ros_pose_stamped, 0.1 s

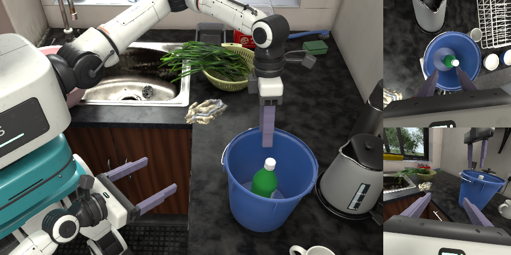R 280 262 176, 0 97 -26, 100 0 0, 104. L 422 506 262, 23 -11 -97, 65 -72 24, 58. Camera 706 -15 889, -50 47 -73, 69 73 0
right_pose: {position: {x: 0.2800, y: 0.2625, z: 0.1756}, orientation: {x: -0.561, y: -0.562, z: -0.428, w: 0.432}}
right_gripper: {position: 0.1038}
left_pose: {position: {x: 0.4224, y: 0.5060, z: 0.2620}, orientation: {x: 0.923, y: 0.363, z: 0.089, w: 0.097}}
left_gripper: {position: 0.0575}

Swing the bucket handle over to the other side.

right_pose: {position: {x: 0.2798, y: 0.2625, z: 0.1757}, orientation: {x: -0.561, y: -0.561, z: -0.429, w: 0.431}}
left_pose: {position: {x: 0.4104, y: 0.5117, z: 0.2638}, orientation: {x: 0.920, y: 0.357, z: 0.109, w: 0.121}}
